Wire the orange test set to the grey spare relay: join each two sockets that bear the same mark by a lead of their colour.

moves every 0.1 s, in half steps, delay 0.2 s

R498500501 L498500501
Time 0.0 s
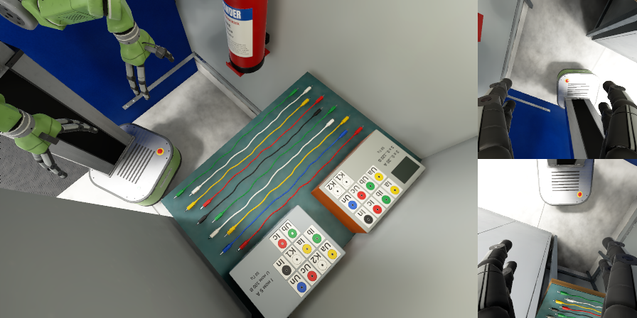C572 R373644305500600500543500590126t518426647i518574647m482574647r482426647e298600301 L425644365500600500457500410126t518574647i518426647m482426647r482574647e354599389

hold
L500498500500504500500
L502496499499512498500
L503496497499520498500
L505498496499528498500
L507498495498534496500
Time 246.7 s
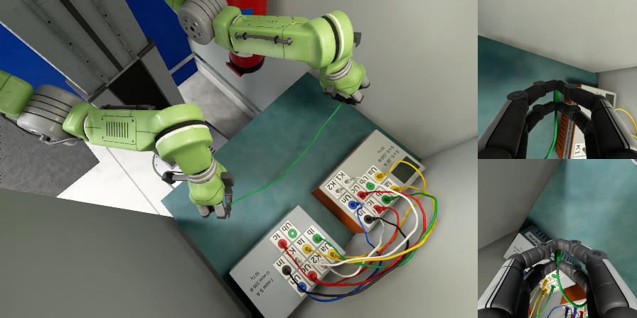C572 R481635262511594468510531595000t518497645i518505646m482508645r482492645e402597305 L566635334551586509575462446000t518503645i518495645m482491645r482507645e473603372

R527484476501508492500 L510484461473480514500
R525486477501508492500 L508484462474478513500
R525486477501508492500 L507486464474476513500
R525486477501508492500 L504486463474476513500
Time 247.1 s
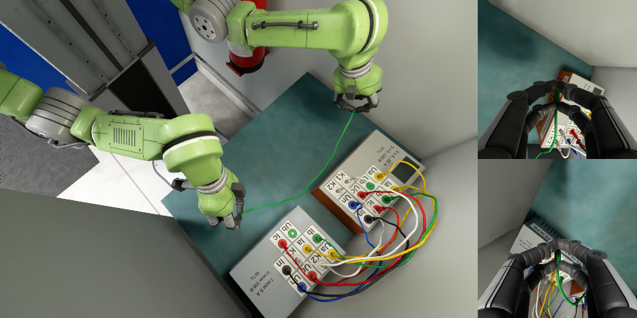C572 R487632257515594468518529594000t518497645i518505646m482508645r482492645e408596302 L568631325540591498585462465000t518503645i518495645m482491645r482507645e481598367

R526486479501508492500 L502488465474476513500
R525488480501508492500 L501488466476476512500
R523490481501508492500 L498488466476474509500
R523490481501508492500 L496490467476474509500
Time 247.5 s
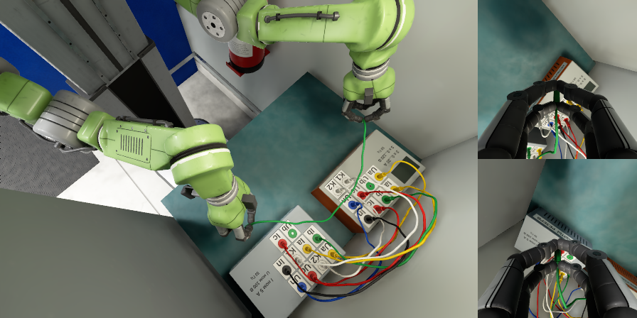C572 R493629253518593468524527593000t518497645i518505646m482508645r482492645e413595300 L569629317533594489593465485000t518503645i518495645m482491645r482507645e486594364

R523490481502510490500 L495490465476474509500
R523490481502510490500 L494492467476472509500
R523490484501510489500 L488494463476472509500
R526492487501512489500 L485494463478472508500
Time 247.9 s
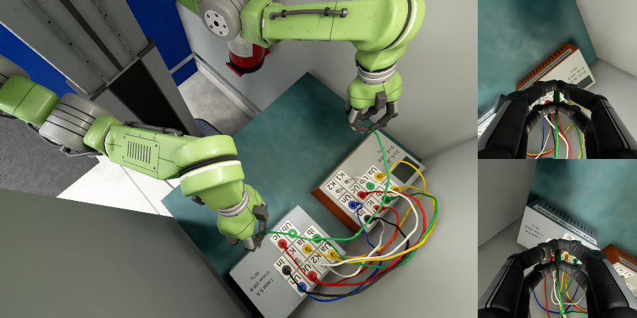C572 R499627248522592469533523591000t518497645i518505646m482508645r482492645e417594297 L569627308530593478595473512000t518503645i518495645m482491645r482507645e488592363

R528494490501516486500 L480494462478472508500
R532494492502516483500 L477496462477472506500
R533496499502518483500 L474496462478472505500
R536496507502520483500 L473496460478472505500
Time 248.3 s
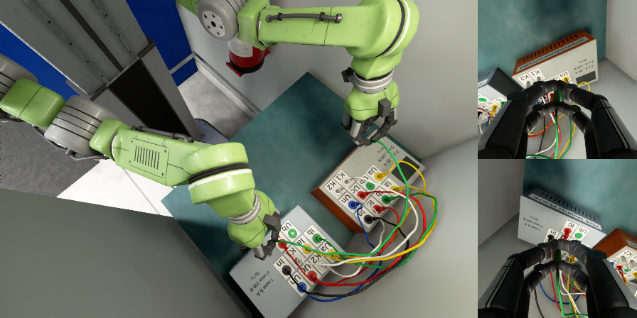C572 R506626245527591467544519588000t518497645i518505646m482508645r482492645e421593295 L565626300530590469592482536000t518503645i518495645m482491645r482507645e487592362

R540496514500522482500 L472498459477472503500
R543498522502524480500 L473498457477472503500
R546498532502526477500 L473498457481476502500
R544500539501528479500 L474498462486482501500
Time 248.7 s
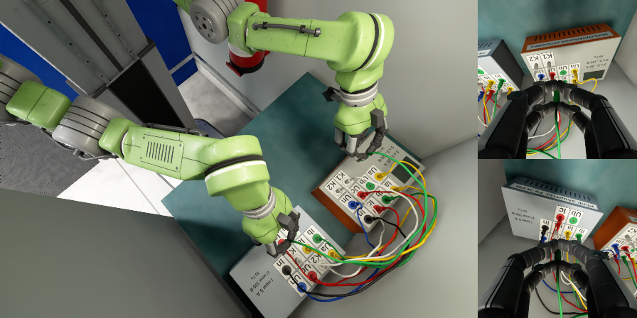C572 R514626246533587464559511580000t518497645i518505646m482508645r482492645e424593295 L560626291534585461582493557000t518503645i518495645m482491645r482507645e482593363

R535500536500522482500 L479498471490488500500
R523500528500514487500 L486498483
R510498515499508493500 L491498492
L494498499498500501500
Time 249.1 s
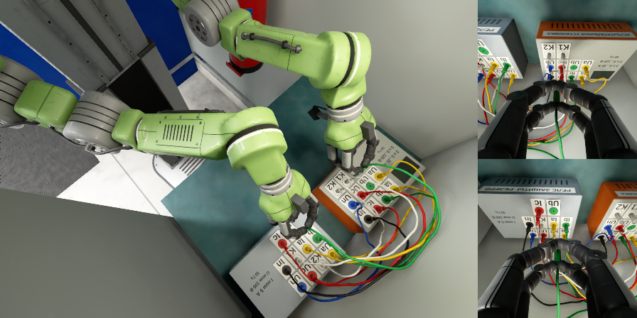C572 R523626253537583458573501568000t518497645i518505646m482508645r482492645e427594298 L556626283539582458574499567000t518503645i518495645m482491645r482507645e479595362

hold
L498500501500500500500
hold
hold
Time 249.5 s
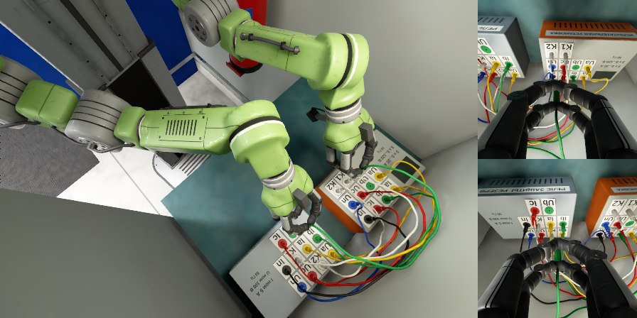C572 R524626254538582457575500567000t518497645i518505646m482508645r482492645e428594299 L555626283538582457574500567000t518503645i518495645m482491645r482507645e479595362

R495500497501500502500 L518498500501502502500
R491500492 L542498497504504502500
R490502488504500502500 L563500495505506503500
R490508485505500503500 L575506494505506503500
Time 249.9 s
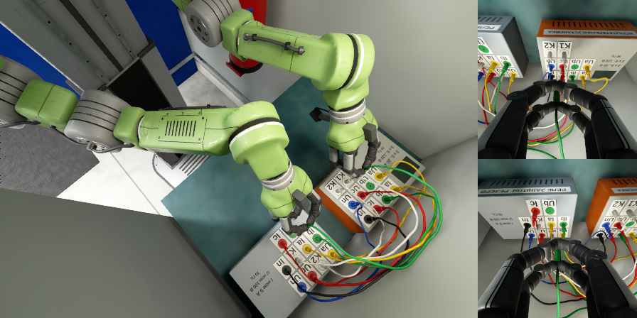C572 R524626254538582458575500567000t518497645i518505646m482508645r482492645e428594299 L558626283537583458575500566000t518503645i518495645m482491645r482507645e480595361

R490520485507500505500 L576518495507508505500
R489532486505500506500 L564530497508510507500
R491538492504500505500 L540534498505508503500
R493534498 L518532500
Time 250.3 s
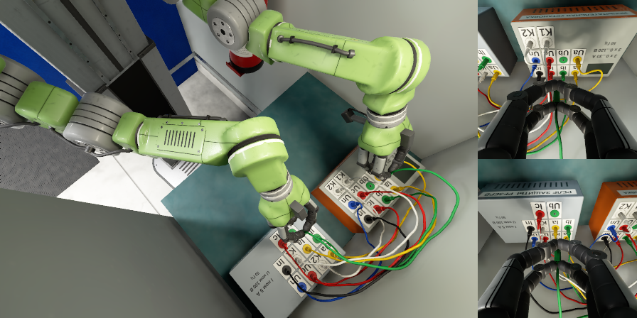C572 R522629251535585461575500567000t518497645i518505646m482508645r482492645e428594297 L574629281532586460579500562000t518503645i518495645m482491645r482507645e493590355

R493518501 L501520502
R494504502
L496498501
hold
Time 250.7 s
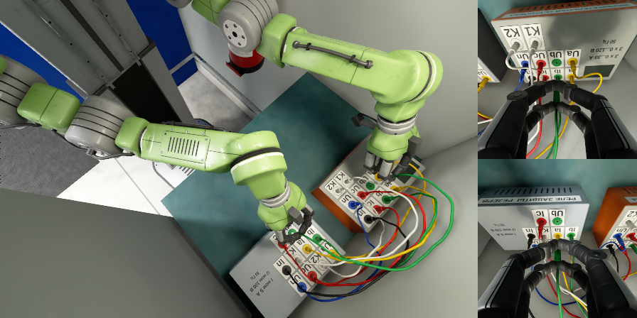C572 R521635250534586462575500567000t518497645i518505646m482508645r482492645e427595297 L578635281530587461580500560000t518503645i518495645m482491645r482507645e498589352

hold
R500520500 L499520498
R500540500498500501500 L497540500500500497500
R498552501 L496550501
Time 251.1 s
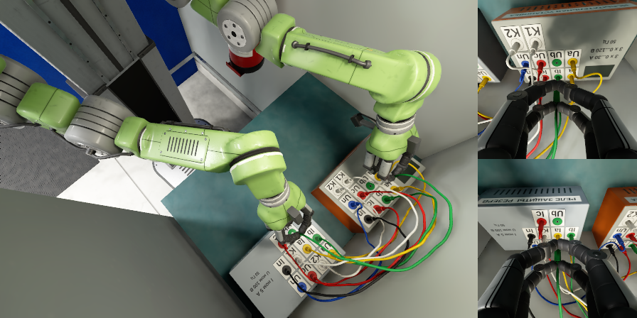C572 R521635250534586462575500567000t518497645i518505646m482508645r482492645e427595297 L578635281530587461580500560000t518503645i518495645m482491645r482507645e498589352

R497552503 L496550501
R497544503 L497542500
R498534501 L497534500
R497524500 L497524500
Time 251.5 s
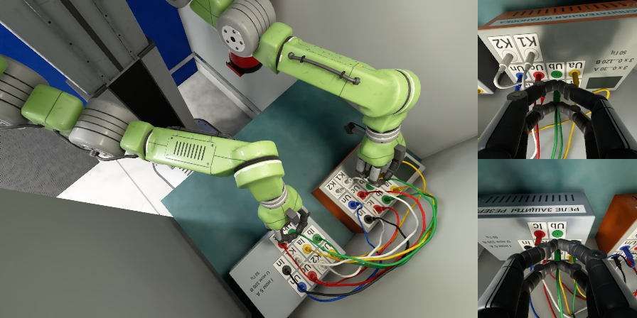C572 R521647250533586461575501567000t518497645i518505646m482508645r482492645e427598297 L578646281531587461580499560000t518503645i518495645m482491645r482507645e497593353

R497518500 L497520503
R498516501 L497514503
R498512501 L497514503
R496510501
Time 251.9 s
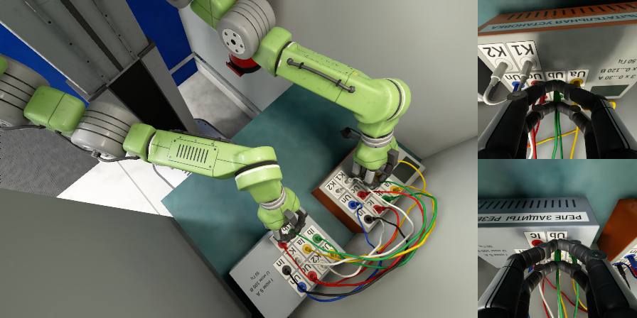C572 R522652250533586461575501567000t518497645i518505646m482508645r482492645e427600297 L578651281531587461580499560000t518503645i518495645m482491645r482507645e497594353

hold
hold
hold
R498510501 L498514501
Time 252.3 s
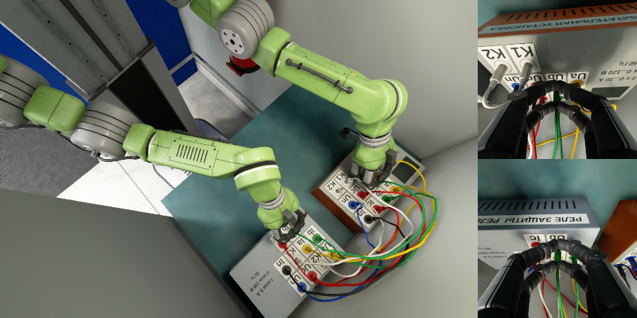C572 R521653250534586461575501567000t518497645i518505646m482508645r482492645e427600297 L578652281531586460580499560000t518503645i518495645m482491645r482507645e497595353

R498518501 L497522503
R496526501 L497526503
R494534502 L495534504
R497540503 L495542504
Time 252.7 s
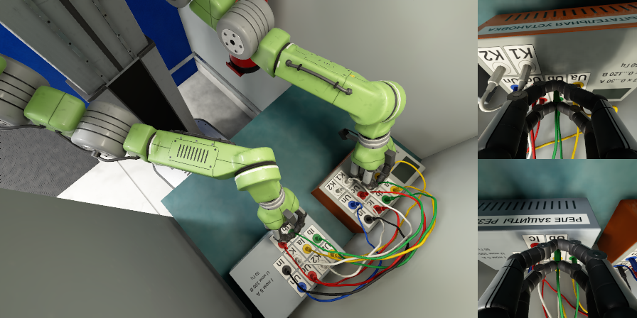C572 R522653250534585461575501567000t518497645i518505646m482508645r482492645e427600297 L578653281532586460580499560000t518503645i518495645m482491645r482507645e497595353

R495546504 L497542503
L497544503
R496542501 L497540503
R497524500 L498522501508500507500
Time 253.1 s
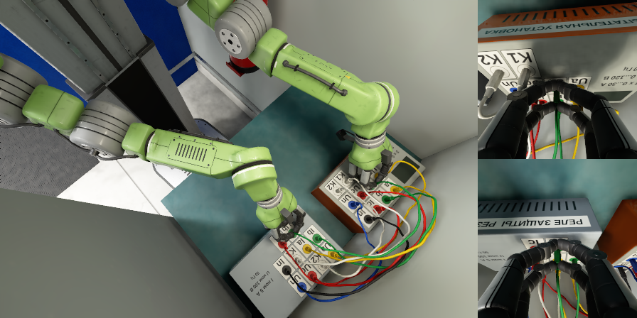C572 R521655250536584459575500566000t518497645i518505646m482508645r482492645e426601297 L578654281533585458580498560000t518503645i518495645m482491644r482507645e497596353

R497504500 L500504500
R499502498 L500500500
hold
hold
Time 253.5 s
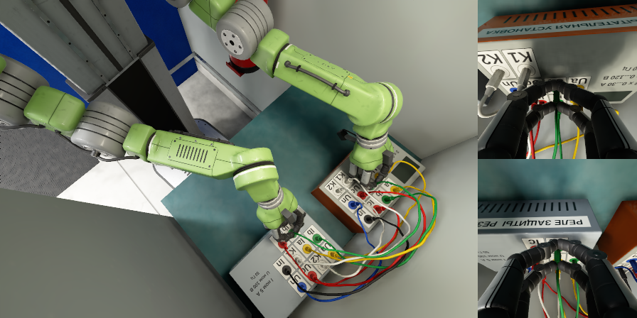C572 R522655250534585461575501567000t518497645i518505646m482508645r482492645e426601297 L578654281531586460580499560000t518503645i518495645m482491644r482507645e497596353

R498498501500500500500 L498498501500500500500
hold
hold
hold
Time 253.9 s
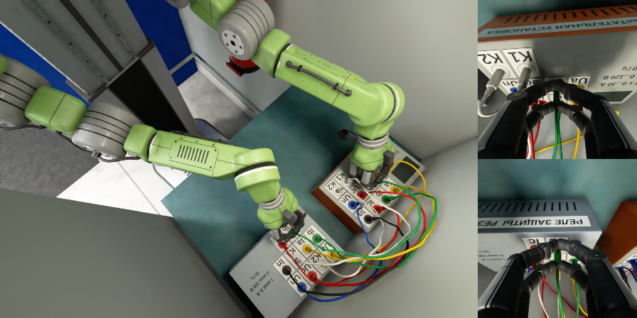C572 R522654250534586461575501567000t518497645i518505646m482508645r482492645e426601297 L578654281531586460580499560000t518503645i518495645m482491645r482507645e497596353

Lr500454457
Rt500529478i500457464m500459467r500541467 Lt500471479i500542465m500542468r500460468
Rt500511492i500479487m500479488r500521488 Lt500490493i500520488m500522489r500480489
Rt500493500i500504499m500502500r500498500 Lt500507501i500496500m500499501r500502501
Rt500490502i500509501m500507502r500493502 Lt500511502i500490501m500494502r500508502
Rm500508502r500492502 Li500488502m500493502r500509502
Ri500507502m500507502r500493502 Li500489502m500494502r500508502
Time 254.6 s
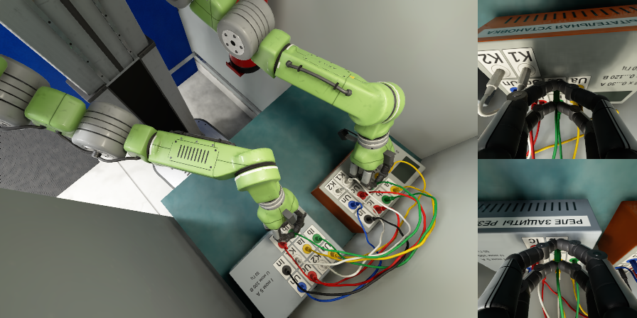C572 R522654250534586461575501567000t518494645i518505645m482508645r482492645e426601297 L578654281531586460580499560000t518506645i518495645m482491645r482507645e497596353

Rm500503500r500498500 Li500490502r500503501
R496498501m500500499 L494498499m500499500r500503501
R496480501503500503500m500499500 L494480499504498502500i500492501m500501499
R496458501505500503500t500499500i500501500 L493456498505496503500i500492501
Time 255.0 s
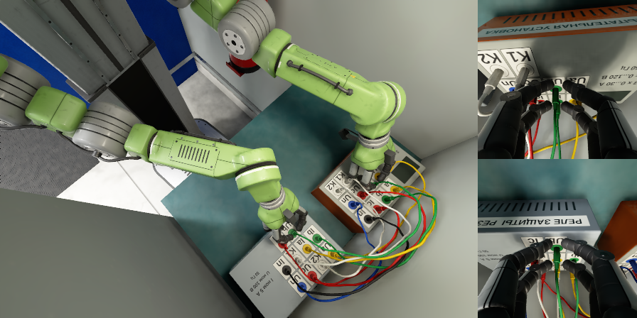C572 R522654250534586461575501567011t518486647i518514647m482516647r482484647e426601297 L578654281531587460580499560011t518515647i518487646m482484647r482514646e497595353

R494430499508500507500 L495428497507496505500i500493501r500503500
R493410501510500510500t500498500i500502500m500501500r500499500 L493408501509496508500t500502500i500495501m500498500
R494398505514500511500t500493500i500507500m500506500r500494500 L492396506512494511500t500507500i500491500m500493500r500506500
R489400509516500513500t500498500i500501500m500501500r500499500 L488400510516492513500t500502500i500502500m500498501r500501500
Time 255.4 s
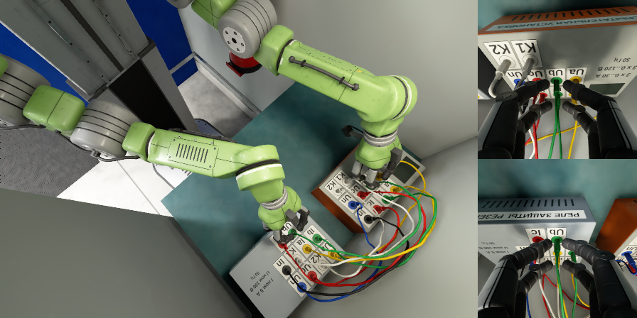C572 R521646250531588464574501567013t518485647i518514647m482515647r482485646e428598296 L578646281529588464579499561018t518515647i518480647m482485646r482516647e498592351

R480420519517500515500t500495500i500506500m500506500r500494500 L471422524518492516500t500506500i500499499m500494500r500505500
R467450532518500516500t500492500i500509500m500509500r500491500 L446450541518494516500t500509500i500496499m500490500r500509500
R458474537516500513500t500486500i500515500m500515500r500485500 L426474552514494514500t500515500i500488500m500485500r500515500
R456486538512500508500t500483500i500518500m500518500r500482500 L416488555510496510500t500517500i500484500m500482500r500518500
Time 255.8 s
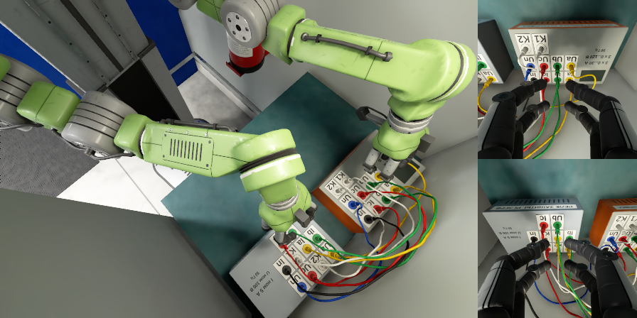C572 R519627253524593474574500567021t518481647i518518647m482518647r482482646e433587294 L575627284523594474576499565026t518519647i518477647m482481647r482519647e501581348

R457496535508500507500t500482500i500519500m500519500r500481500 L412496556t500518500i500482500m500481500r500519500
R460498533t500482500i500519500m500519500r500481500 L413498555503500503500t500518500i500481500m500481500r500519500e438526548
R467500526t500482500i500519500m500519500r500481500 L428500545t500518500i500481500m500481500r500519500
R477500519t500482500i500519500m500519500r500481500 L448502532t500518499i500481499m500481499r500519499
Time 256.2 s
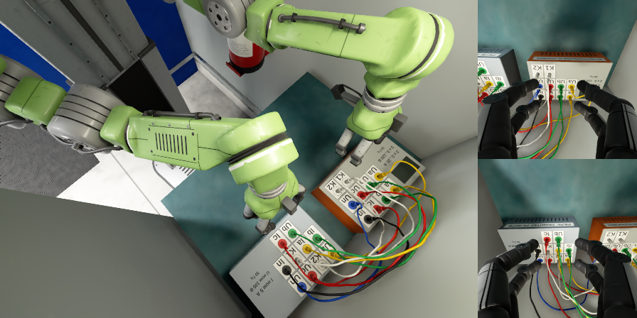C572 R510624261517597482574499567058t518463647i518536647m482536647r482464647e429584295 L558623295518597481574499567060t518539647i518463647m482463647r482538647e490582356

R489500509t500482499i500519499m500519499r500481499 L473502517t500518499i500481499m500481499r500519499
Rt500484500i500519499m500519499r500481500 Lt500517499i500481499m500481499r500519499
Rt500488500i500515499m500515499r500485500 Lt500510501
R498500501t500492500r500492500 Lt501507500i500493500m500493500
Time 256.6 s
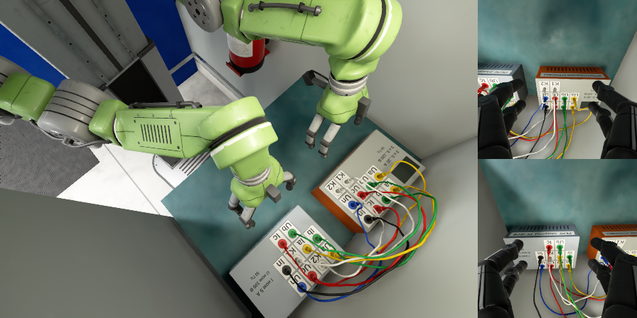C572 R505624265517597482574500567104t518440647i518559647m482559647r482441647e424585298 L547623302517597481574500567106t518561647i518440647m482439647r482561647e481585363

Ri500503500m500503500
L494498502
hold
R494498502
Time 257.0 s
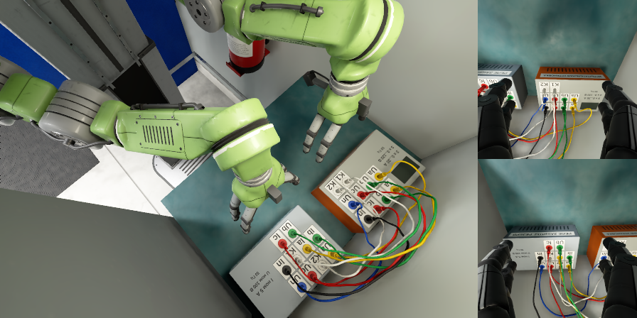C572 R506624265516597482574500567126t518427647i518575646m482574646r482426647e424585298 L547624302516597482574500567126t519574647i518426646m482426646r482574646e481585362

R496498501
R498498501
Le509520492
hold
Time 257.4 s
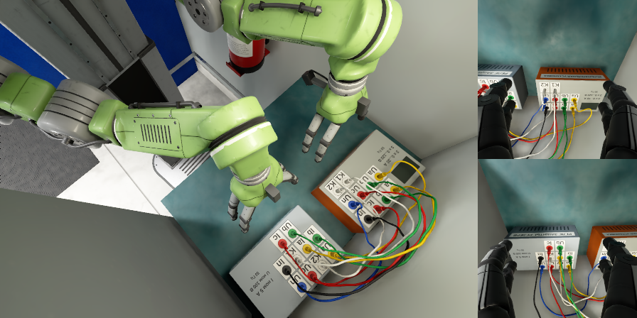C572 R505624265516597482574500567126t518426647i518574646m482574646r482426647e424585298 L547624302516597482574500567126t519574646i518426647m482426646r482574646e481585363

hold
hold
hold
hold
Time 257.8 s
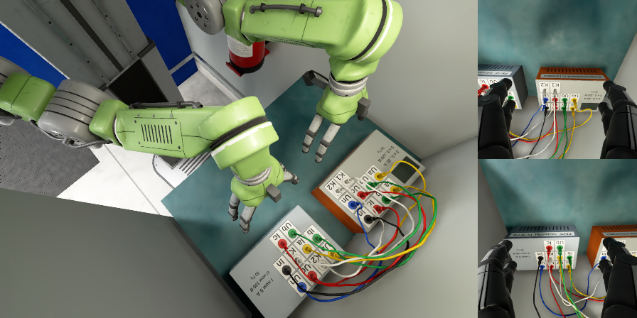C572 R505624265516597482574500567126t518426647i518574646m482574646r482426647e424585298 L547624302516597482574500567126t519574646i518426647m482426646r482574646e482586362

hold
hold
hold
hold
